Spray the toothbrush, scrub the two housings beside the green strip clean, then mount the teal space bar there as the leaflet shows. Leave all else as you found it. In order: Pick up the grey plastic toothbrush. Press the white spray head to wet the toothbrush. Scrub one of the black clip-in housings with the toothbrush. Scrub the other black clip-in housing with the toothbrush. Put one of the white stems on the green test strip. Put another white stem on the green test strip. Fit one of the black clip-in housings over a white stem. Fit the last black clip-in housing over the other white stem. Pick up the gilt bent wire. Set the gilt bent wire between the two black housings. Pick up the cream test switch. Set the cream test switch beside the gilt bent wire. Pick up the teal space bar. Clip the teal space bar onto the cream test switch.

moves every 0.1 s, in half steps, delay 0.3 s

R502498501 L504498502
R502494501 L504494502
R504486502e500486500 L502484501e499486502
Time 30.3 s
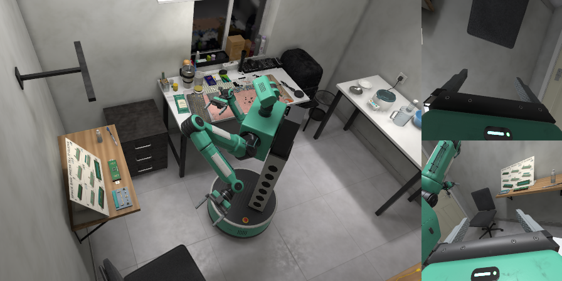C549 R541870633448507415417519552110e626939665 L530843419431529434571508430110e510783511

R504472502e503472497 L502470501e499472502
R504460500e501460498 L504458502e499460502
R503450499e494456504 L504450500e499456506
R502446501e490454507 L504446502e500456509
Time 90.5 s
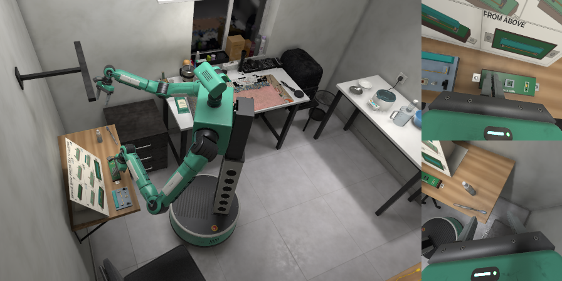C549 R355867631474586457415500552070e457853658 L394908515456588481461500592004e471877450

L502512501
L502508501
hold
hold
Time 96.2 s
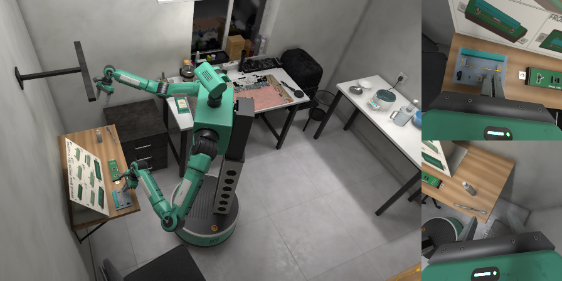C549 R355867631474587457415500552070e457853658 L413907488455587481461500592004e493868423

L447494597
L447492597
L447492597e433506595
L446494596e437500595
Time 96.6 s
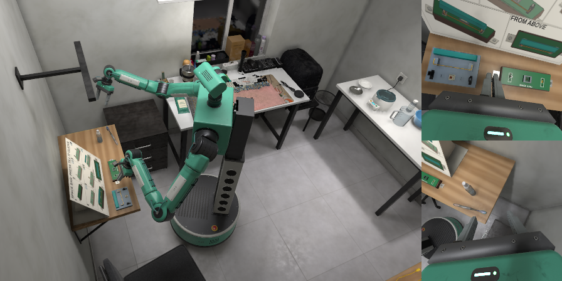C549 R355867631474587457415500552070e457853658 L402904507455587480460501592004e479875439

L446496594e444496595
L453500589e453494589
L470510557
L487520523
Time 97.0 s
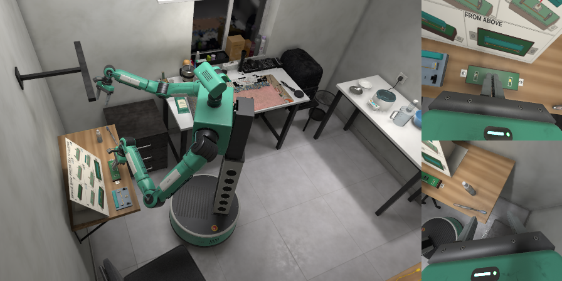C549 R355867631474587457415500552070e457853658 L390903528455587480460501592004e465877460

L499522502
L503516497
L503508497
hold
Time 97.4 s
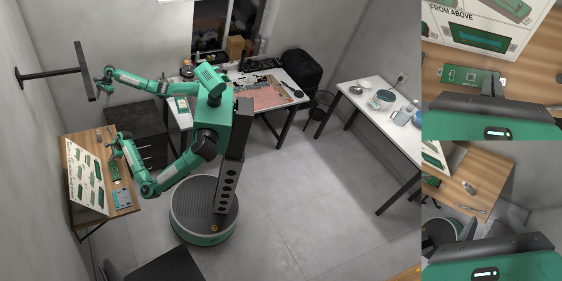C549 R355867631474586457415500552070e457853658 L384906539455587480461501592004e459877472

hold
hold
hold
hold
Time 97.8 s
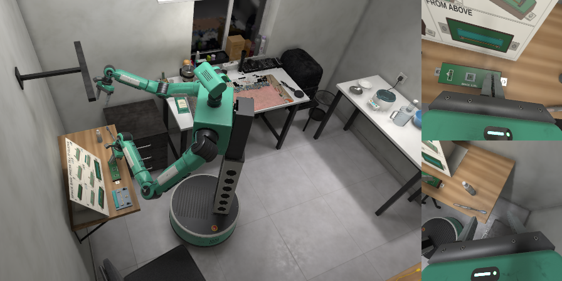C549 R355867631474586457415500552070e457853658 L384908538455587480461500592004e460877472

hold
hold
L502498496
hold
L503498499
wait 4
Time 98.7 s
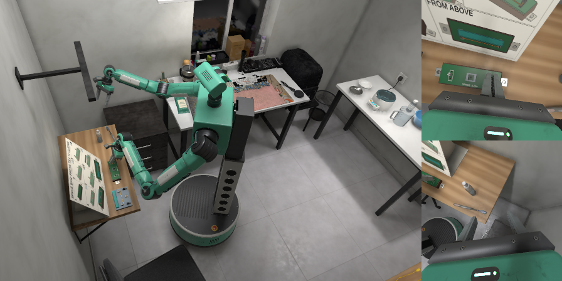C549 R355867631474586457415500552070e457853658 L384908538455587480461500592004e460877472

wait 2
L500504500
L500512500
L503514499
L503512499
L501506498
hold
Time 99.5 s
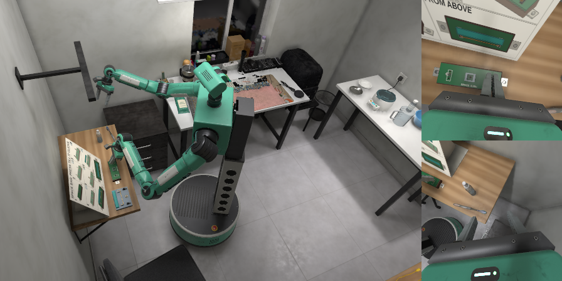C549 R355867631474586457415500552070e457853658 L384910538455587480461500592004e460878472

hold
L503498499500500500511
hold
hold
hold
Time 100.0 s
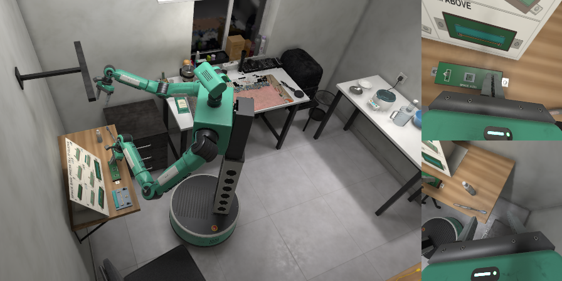C549 R355867631474586457415500552070e457853658 L384911538455587480461500592004e461878472

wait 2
L501490498
L501478498
L505464494
L511456481
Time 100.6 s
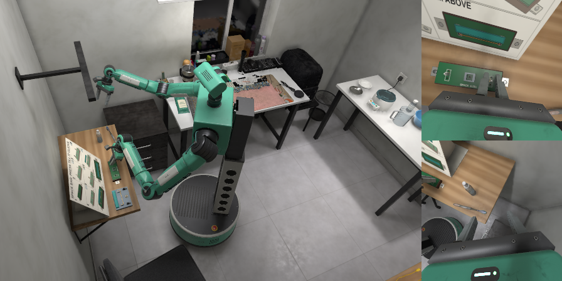C549 R355867631474586457415500552070e457853658 L384911538455587480461500592015e461878472

L527468451
L542486422e530496424
L548496408e541496409
L550498404e548494410
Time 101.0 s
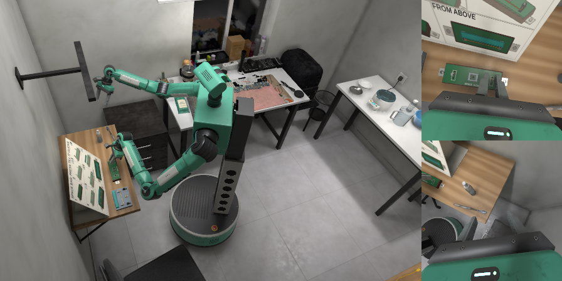C549 R355867631474586457415500552070e457853658 L385904537455587480461500592015e460877471

L549498406
L551496407501500498503
L550498409
L550498409
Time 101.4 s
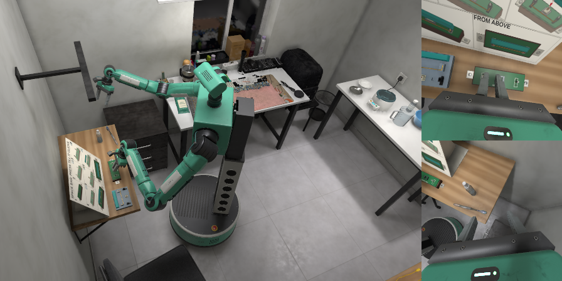C549 R355867631474586457415500552070e457853658 L395903518455587481461500592015e469876452

L548496408e560460415
L548496408e563450414
L550498409e566442418
L549498410
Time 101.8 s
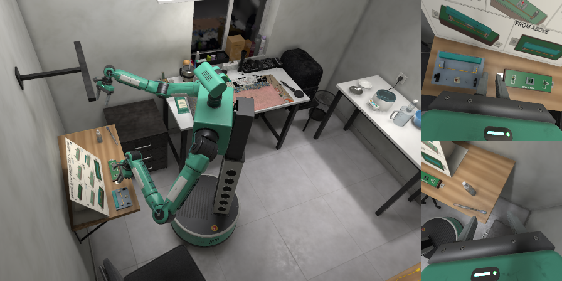C549 R355867631474586457415500552070e457853658 L405903498455587481461500592018e483872433

L543502419
L537508433
L523518460
L509524484
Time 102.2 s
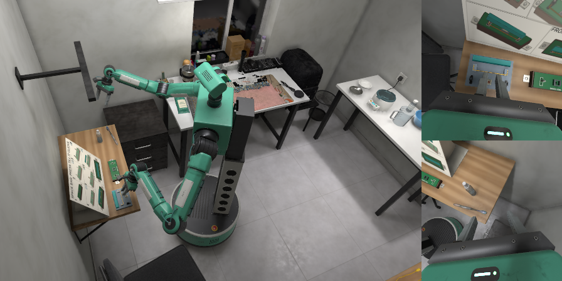C549 R355867631474586457415500552070e457853658 L416902478455587481461500592018e498859415

L503520499
L501512503
L502506501
hold
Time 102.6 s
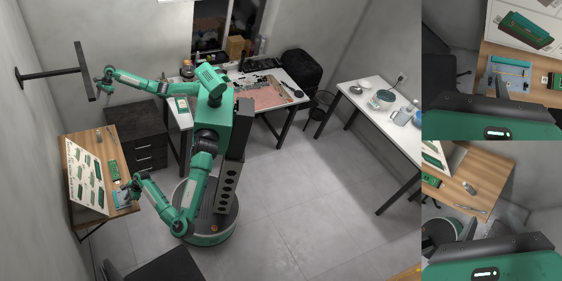C549 R355867631474587457415500552070e457853658 L421906468455588481461500592018e506851407

hold
hold
hold
hold
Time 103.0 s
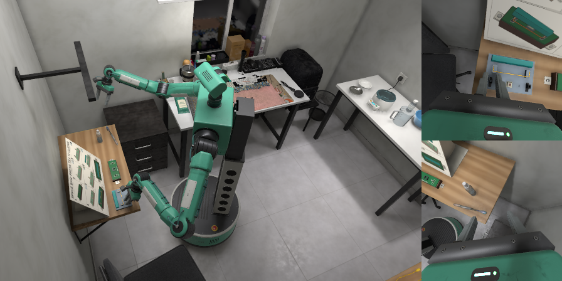C549 R355867631474587457415500552070e457853658 L421908468455588481461500592018e506852408

L503498503
hold
L501498503
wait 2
L504506502
L504516502
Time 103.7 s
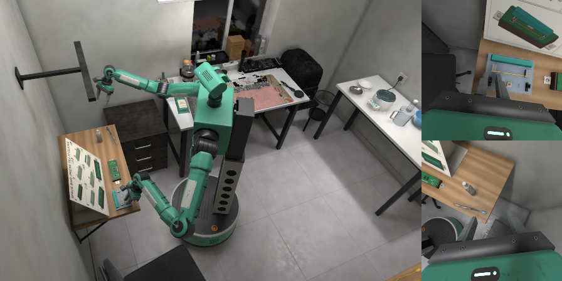C549 R355867631474587457415500552070e457853658 L421908469456588481461500592018e506852408

L504518502
L502514501
L502508501
hold
hold
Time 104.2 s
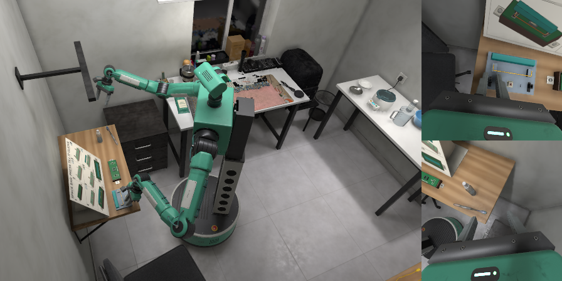C549 R355867631474587457415500552070e457853658 L421911469456588481461500592018e506854409

L502498501500500500482
hold
hold
L502498501
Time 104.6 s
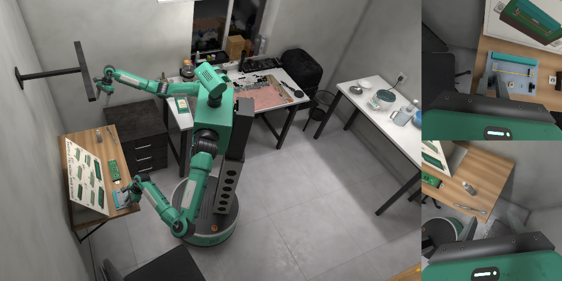C549 R355867631474587457415500552070e457853658 L421913469456588481461500592018e507854409

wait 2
L502494501
L502488501
L502472501
L499458506
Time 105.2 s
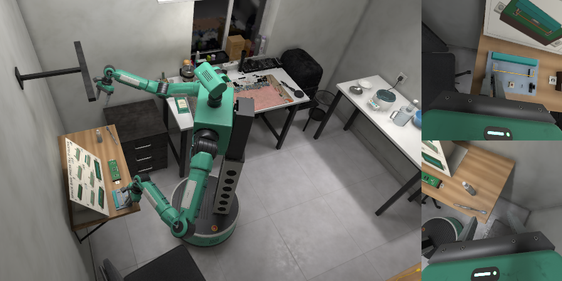C549 R355867631474587457415500552070e457853658 L421913469456588481461500592007e507854409

L487458529
L471468555
L456480577
L451486590
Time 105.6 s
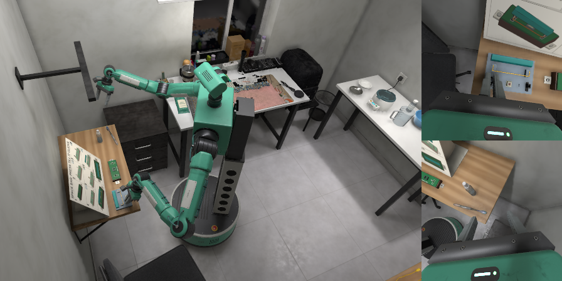C549 R355867631474587457415500552070e457853658 L421907469455588481461500592007e506853408

L449488593e418556584
L449488593e419542586
L450490591e423534588
L450490591
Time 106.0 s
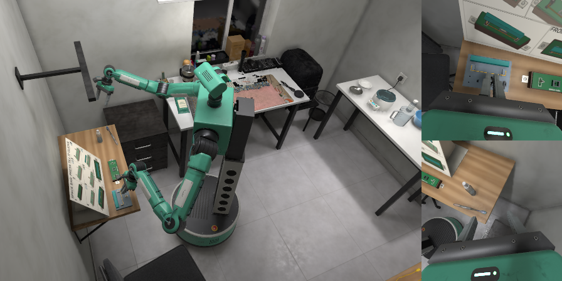C549 R355867631474587457415500552070e457853658 L412903484456588481461500592006e493865421

L453492589
L457498580
L473510549
L492520518
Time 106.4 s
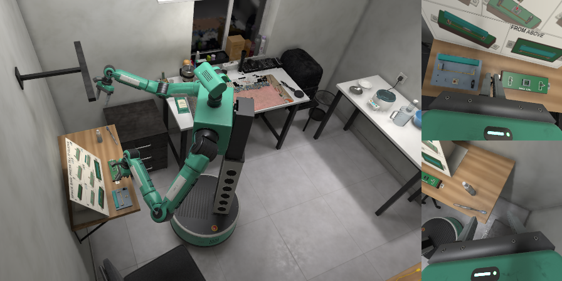C549 R355867631474587457415500552070e457853658 L400901504456588481461500592006e476873440

L502520501
L503514497
hold
hold
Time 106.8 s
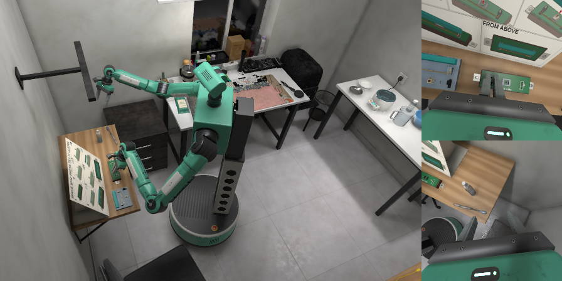C549 R355867631474586457415500552070e457853658 L394903516456587481461500592006e470876451

L502498501501500498500
hold
hold
hold
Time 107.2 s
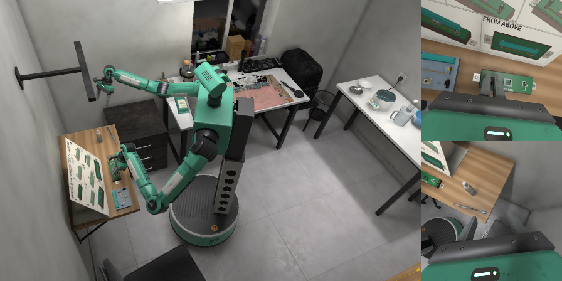C549 R355867631474586457415500552070e457853658 L394905516455587481461500592006e471877451

hold
L501498498
hold
hold
L503500499
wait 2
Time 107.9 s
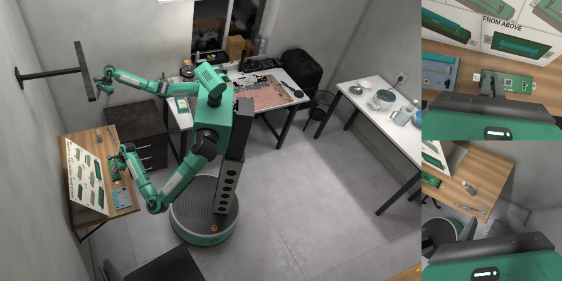C549 R355867631474586457415500552070e457853658 L394905515456588481461500592006e470877451

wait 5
L503504499
L504512500
L504516500
L502514501
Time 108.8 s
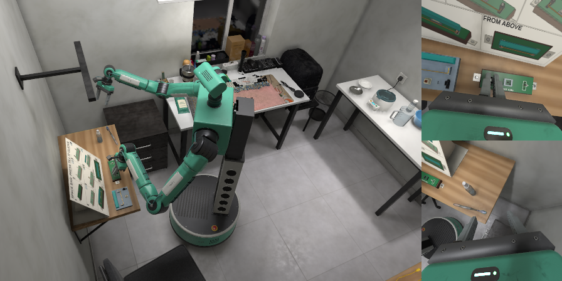C549 R355867631474586457415500552070e457853658 L394905515456588481461500592006e471877451

L502508501
hold
hold
hold
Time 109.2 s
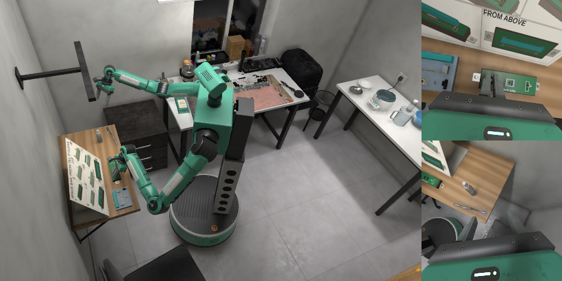C549 R355867631474586457415500552070e457853658 L394908515456588481461500592006e472878451

L501506498500498500500
L501512498
L502510501
hold
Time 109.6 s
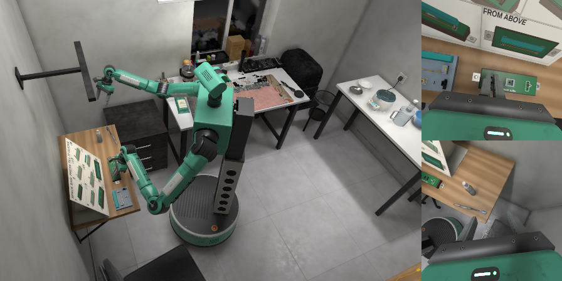C549 R355867631474586457415500552070e457853658 L394909515456588481461500592006e472878451

hold
L503506499
L503512499
L503514499e498498499
hold
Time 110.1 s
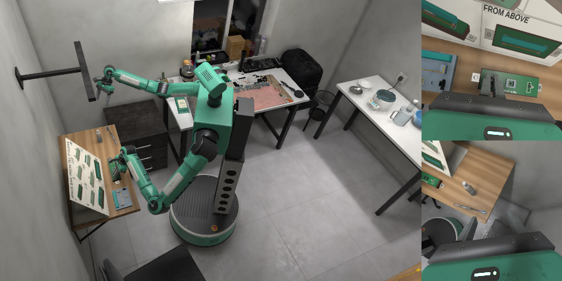C549 R355867631474586457415500552070e457853658 L394910515456588481460500592006e472878451

hold
L504502500
L504496500
L504494500
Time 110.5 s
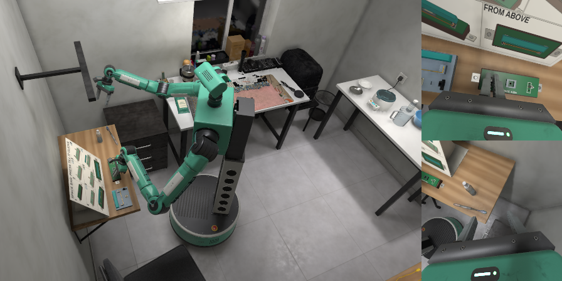C549 R355867631474586457415500552070e457853658 L394911515456588481460500592006e472878451

hold
hold
hold
hold
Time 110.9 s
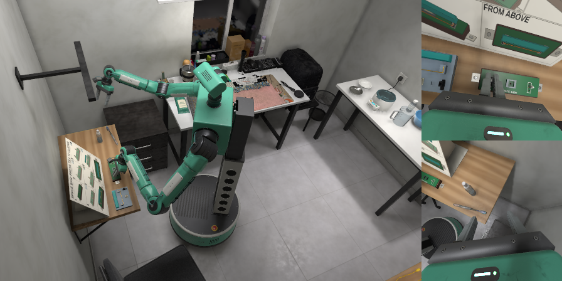C549 R355867631474587457415500552070e457853658 L394911515456588481460500592006e472878451

L504496502
L504498502500500500512
hold
L503498499
hold
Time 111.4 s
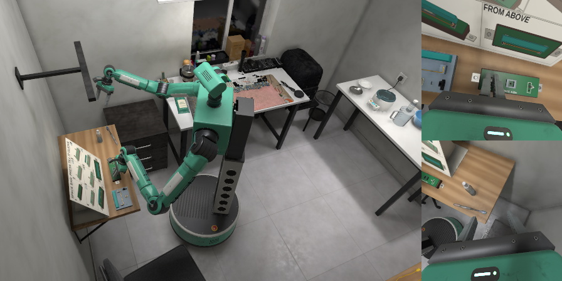C549 R355867631474586457415500552070e457853658 L394911515456588481460500592007e472878451

hold
hold
hold
L502490501
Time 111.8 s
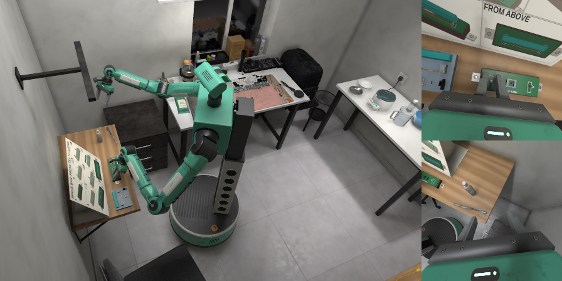C549 R355867631474586457415500552070e457853658 L394911515456588481460500592018e472878451

L502480501
L503466497
L509458489
L527468464499500502500
L546484437
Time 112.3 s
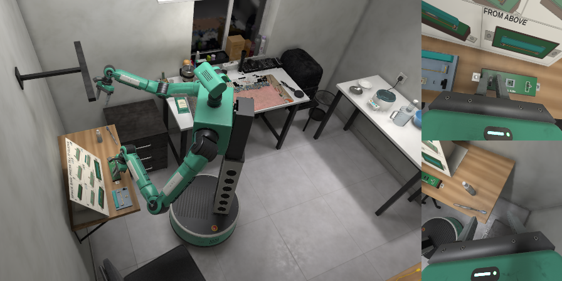C549 R355867631474586457415500552070e457853658 L394908515456588481460500592018e472877451

L557494423499502502500e553480421
L556498420e557472418
L548504432499500502500
L538512449
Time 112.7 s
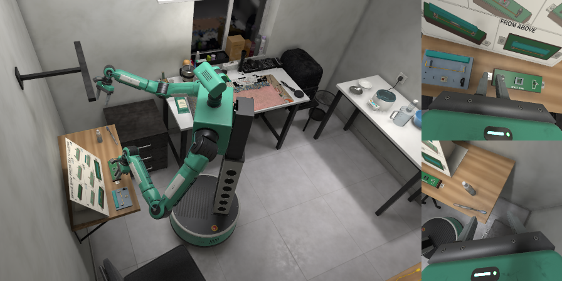C549 R355867631474586457415500552070e457853658 L401903506455587481460500592018e476875443

L521518472
R502498501 L509524491
L502520501
L501512503
